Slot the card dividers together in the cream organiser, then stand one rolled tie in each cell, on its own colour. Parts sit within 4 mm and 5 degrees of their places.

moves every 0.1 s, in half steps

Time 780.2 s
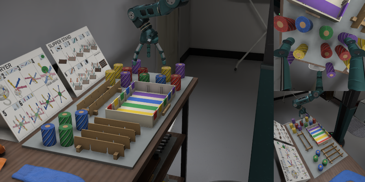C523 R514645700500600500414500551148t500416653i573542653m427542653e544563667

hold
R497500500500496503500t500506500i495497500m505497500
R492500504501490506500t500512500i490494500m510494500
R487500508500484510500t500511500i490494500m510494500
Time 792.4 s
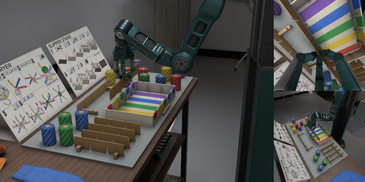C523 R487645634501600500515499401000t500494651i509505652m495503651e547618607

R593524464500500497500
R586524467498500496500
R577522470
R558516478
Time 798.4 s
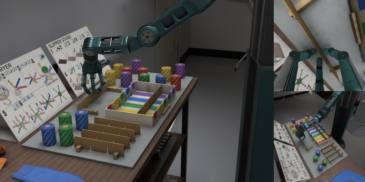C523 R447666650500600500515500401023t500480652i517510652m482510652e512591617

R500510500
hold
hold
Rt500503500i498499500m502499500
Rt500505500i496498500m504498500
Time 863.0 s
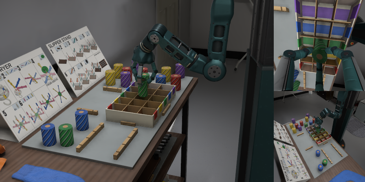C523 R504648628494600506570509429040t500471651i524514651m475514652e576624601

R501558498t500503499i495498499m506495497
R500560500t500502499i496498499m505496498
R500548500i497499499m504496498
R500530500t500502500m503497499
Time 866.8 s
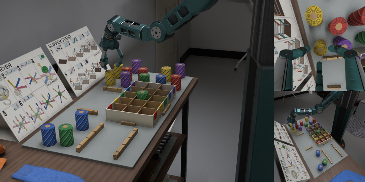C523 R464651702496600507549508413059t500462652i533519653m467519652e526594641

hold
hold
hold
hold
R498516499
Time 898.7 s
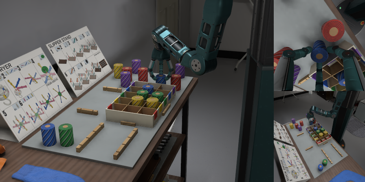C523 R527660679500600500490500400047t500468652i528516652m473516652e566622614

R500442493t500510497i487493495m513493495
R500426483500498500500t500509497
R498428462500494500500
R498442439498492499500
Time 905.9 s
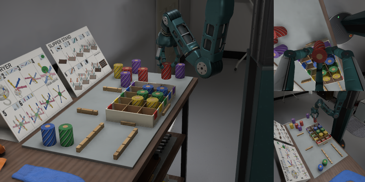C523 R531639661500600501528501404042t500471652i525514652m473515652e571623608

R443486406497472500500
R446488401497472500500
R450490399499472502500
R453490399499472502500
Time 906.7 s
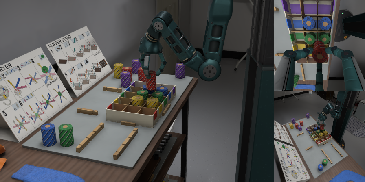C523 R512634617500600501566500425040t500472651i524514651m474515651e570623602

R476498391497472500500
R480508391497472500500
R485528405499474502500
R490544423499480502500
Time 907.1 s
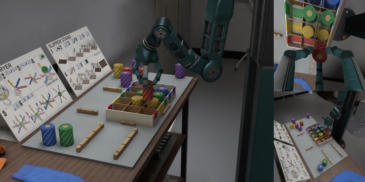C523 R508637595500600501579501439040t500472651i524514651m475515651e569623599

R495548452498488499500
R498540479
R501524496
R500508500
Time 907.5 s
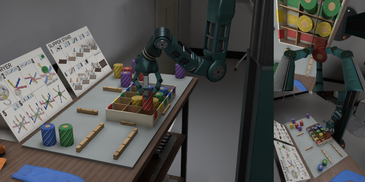C523 R508644591500600500581500442040t500472651i524514651m475515651e573624600

Rm511492496
Rm511492496
R500502500t500507498i492496497m509493497
R499520502t500505499i494497498m507495498
R499542502t500503499i496498499m505495499
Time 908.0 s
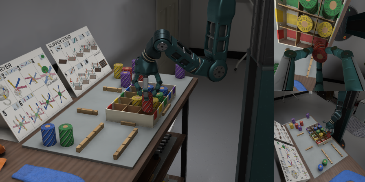C523 R508647591500600500581500442040t500472652i524514652m475515652e574624600

R500556500i497499499m504496499
R500560500t500502499i498499499m503496499
R500548500i498499499m503497498
R500530500t500501499i499499499m502498499
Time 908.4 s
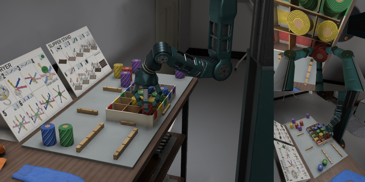C523 R508659591500600500581500442042t500471652i525514652m474515652e579624602

R500514500t500501500i499500500m501499500
Rt500501500i499500500m500500501
Rt500499500i501500500m499501500
Rt500498500i501501500m499501500
Rt500497500i502501500m498501500
Rt500495500i505503500m495503500
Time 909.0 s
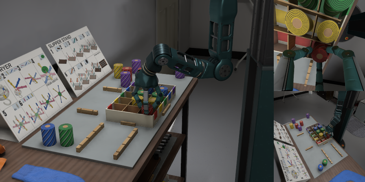C523 R508660591500600500581500442047t500468652i527516652m472516653e580624602

Rt500495500i505503500
Rt500496500
Ri503502500
Rt500499500
hold
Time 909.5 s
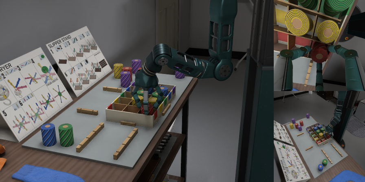C523 R508660591500600500581500442059t500463652i533519652m467519653e580624602

hold
R498480499
R492460497500498500500
R475442489500494503500
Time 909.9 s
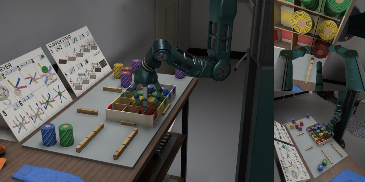C523 R506654590500600500582500443059t500463652i533519652m467519653e578624601

R456432483500490503500
R433438473500484503500
R416452466500482503500
R408468463502480504500
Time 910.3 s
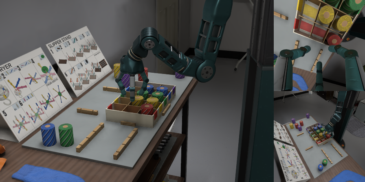C523 R491642584497600500588503453059t500463652i533519652m467519653e562622595

R406478463501480506500
R406484463501480506500
R404486462502478507500
R402488461501478508500
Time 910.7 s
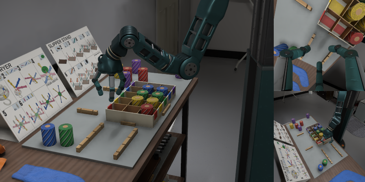C523 R470638576494600501594507468059t500463652i533519652m467519653e545617589

R404488459500480507500
R405488460500480507500
R404488462500478507500
R404488462501478506500
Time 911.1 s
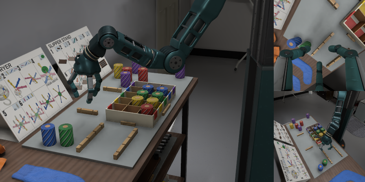C523 R448635567490599501598510483059t500463652i533519652m467519653e531608585

R402488461500478507500
R402488461500478507500
R404488462501480508500
R410488464501482508500
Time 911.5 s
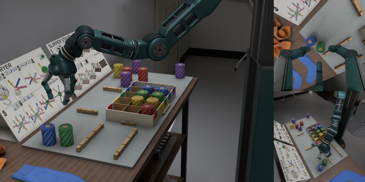C523 R427633559486599500599514499059t500463652i533519652m467519653e516594580

R422490468500482507500
R441494476499486504500
R462496484499492504500
R482498491
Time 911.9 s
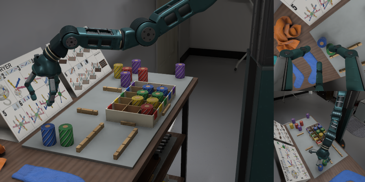C523 R416631554483599499598517508059t500463652i533519652m467519653e506579577

R495500496499498502500
hold
hold
R500502503
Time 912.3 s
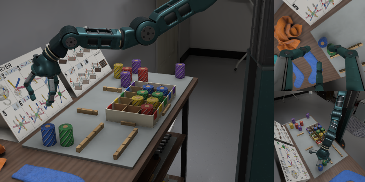C523 R415631554483599498598517508059t500463652i533519652m467519653e505578577

R500510503e500512500
R500526500e500526500
R500542500e500538500
R500550500e500542500
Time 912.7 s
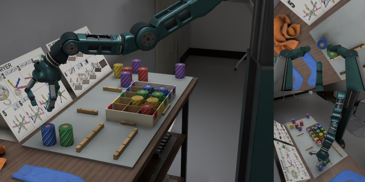C523 R416638554483599498598517508059t500463652i533519652m467519653e505583577

R500550500e500542500
R500542500e500542500
R500538500e500542500
R500536500e500540500
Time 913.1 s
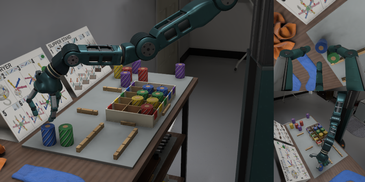C523 R416647554483599498598517508059t500463652i533519652m467519653e505592577

R500526500e500538500
hold
hold
hold
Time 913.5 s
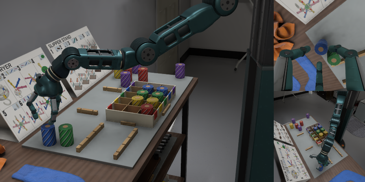C523 R415650554483599498598517508059t500463652i533519652m467519653e505597577

hold
hold
R499518502
R499534502500502500500
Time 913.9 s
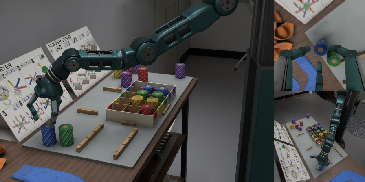C523 R415652554483599498598517508059t500463652i533519652m467519653e505597577

R499540502
R500540500t500502500i498499500m503498500
R500532500t500508500i493496500m505497500
R500520500t500509500i491495500
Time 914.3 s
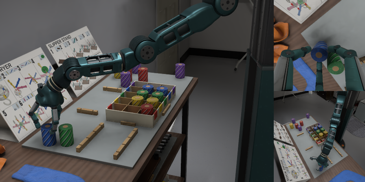C523 R415659554483599499598517507054t500465652i531518652m470518653e505596577

R500510500t500504500i496498500m505497500
Rt500499500m502499500
Rt500504499i495497498m506496498
R500506500501500498500t500509497i489494496m511494496
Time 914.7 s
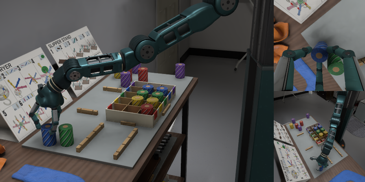C523 R415660554483598498598518507047t500468652i528516652m472516653e504595577

Rt500512496i486492495m514492494
hold
hold
R502502501m512493496
R502492501e502494501
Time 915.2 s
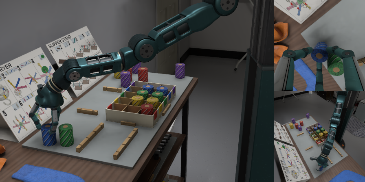C523 R415660554483599499598517507044t500470652i526515652m474515652e504594577

R502476501e502476501
R500458500e500462500
R500452500e500458500
R500458500e500460500
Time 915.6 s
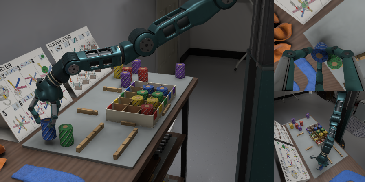C523 R415653555483599499598517507042t500470652i525515652m475514652e504587577

R500472500i490493496m510494496e500468500
R500488500t500511497i490493496e500484500
Ri491493496m509493496
Ri491492496m509493496
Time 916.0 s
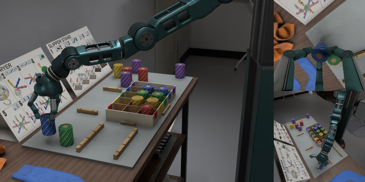C523 R415649555483599499598517507042t500470652i525514652m475514652e504583577

Ri491492496m509493497
Ri491492495m509493496
R500492500i491492495m509493496
R500476503i491492496m508493496
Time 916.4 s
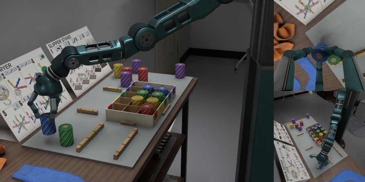C523 R415648554483599499598517507041t500470652i525514651m476514651e504583577

R506460509500502500500t500511496i491492496m508493496
R519448524500506500500i491492496m508493497
R533442539500510500500i491491496m507493497
R549454555500514500500i491491496m507493497
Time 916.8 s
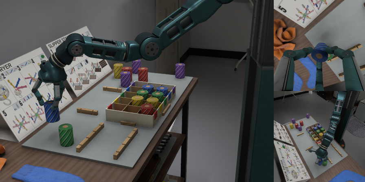C523 R420637561482598500598518502041t500470652i525514651m476514651e509593580

R560472571500518500500i492491496m507493497
R565490580501520498500i492490496m507493497
R567502581501522498500i492490496m507493497
R567508581501522498500i492490496m507493497
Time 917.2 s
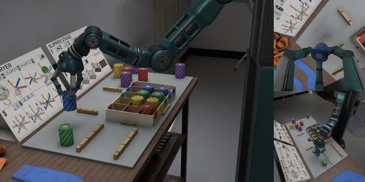C523 R435636578483598502598518487041t500470652i525514651m476514651e519607587

R567510581501522498500i492490496m507493497
R566510583501522498500i492490496m506493497
R566510583498522499500i492490496m506493497
R566510583498522499500i492490496m506493497
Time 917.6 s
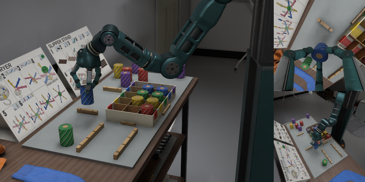C523 R449638596483598504594517471041t500470652i525514651m476514651e530617594

R567510581501522498500t500512496i492490496m506493497
R567510581501522498500i492490496m506493497
R567508581501522498500i492489496m506493498
R565508580501520498500i492489496m505493498
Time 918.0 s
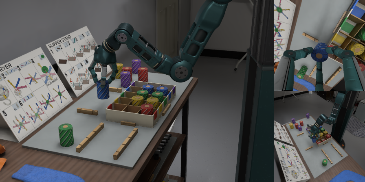C523 R464640613484599507588517456041t500470652i525515651m476514652e541623601

R565510580501520498500i492489496m505493498
R565510580501522498500i492489496m506493497
R567508581501522498500i491489496m506493497
R567508581500522500500i491489496m506493497
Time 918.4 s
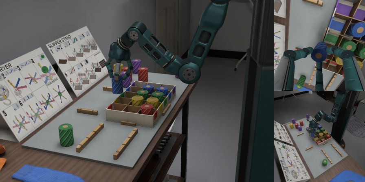C523 R479642631486599509580517443042t500471652i526515652m475514652e552627605

R565510580500520500500i491489496m506493497
R560510574501518498500i491489496m506493497
R555508567501518498500i492489496m506493497
R542504551503514500500i492489496m506493497
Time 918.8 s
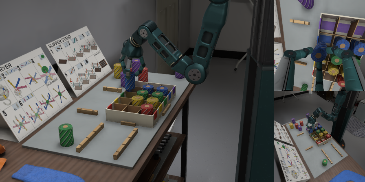C523 R492644647487599511571517432041t500471652i525515652m475514652e560629608

R528504533503510500500i492489495m506493497
R514502518i492489495m506493497
Ri492489495m505493497
Ri493489496m505493497
Ri493489496m505493497
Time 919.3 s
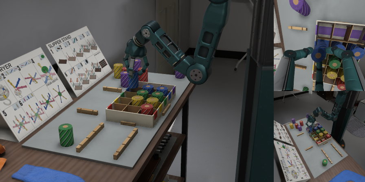C523 R494644650488598512569517430040t500471652i524514651m476514652e562630608

Rt500508497i495491497m504494498
R502516497t500506498i496493498m501495499
R504538495t500505498i498495498m500496499
R502554497t500504498i499496499m499497499
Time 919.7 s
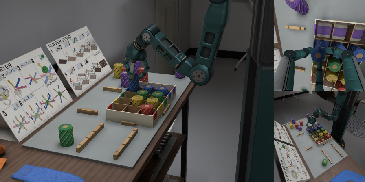C523 R495650650488599512569517430041t500471652i525514651m475515652e564630607

R501560498t500503499i499496500m500497500
R501550498i499497500m500497500
R500532500t500502500i499497500m500498500
R500514500t500501499i499499499m500499499
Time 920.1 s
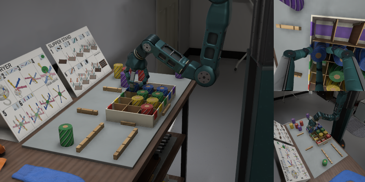C523 R495659650488599512569517430043t500470652i526515652m474515652e569631605

Rt500500499i500500499
Rt500499499i501500499m499500499
R500500500t500499500i501501500m498501500
Rt500498500i502501500m498501500
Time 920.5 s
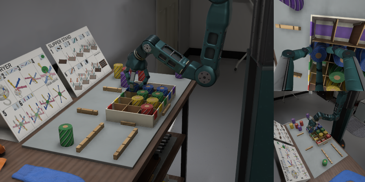C523 R495659649488598512569517430047t500468651i527516651m473516651e570631605

Rt500496500i504502500m496502500
Rt500494501i505503501m496503501
Rm496502501
hold
hold
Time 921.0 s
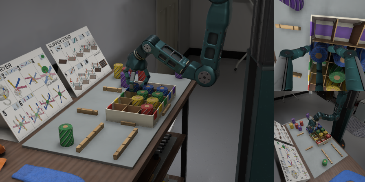C523 R495659649488598512569517430058t500462652i532519652m468519652e570631605

Ri501501500
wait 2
R500482503
R498462509498502499500
R495446526496510499500
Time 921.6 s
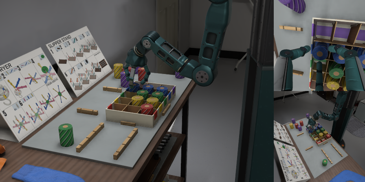C523 R495654651488599512568516429059t500462652i533519652m468519652e567631606

R492442548496516499500
R486456574495524496500
R483476591494530495500
R484492600492532497500
